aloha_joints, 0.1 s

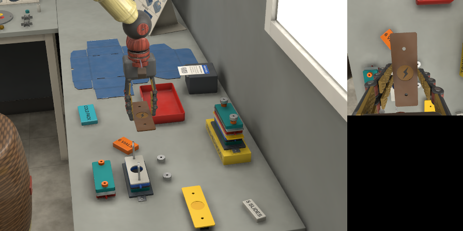R joints -15 12 36 94 -1 37 -75, 548 134 179, 1 -1 -100, 100 0 1, 55. Torso joints 292. Base. Camera 361 -1373 1059, 16 84 -51, 98 -19 -1
[-0.257, 0.213, 0.628, 1.641, -0.014, 0.649, -1.304, 0.42, 0.292, 0.000, 0.000, 0.000]

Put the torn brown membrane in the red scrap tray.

[-0.342, 0.284, 0.599, 1.556, -0.003, 0.688, -1.230, 0.39, 0.292, 0.000, 0.000, 0.000]
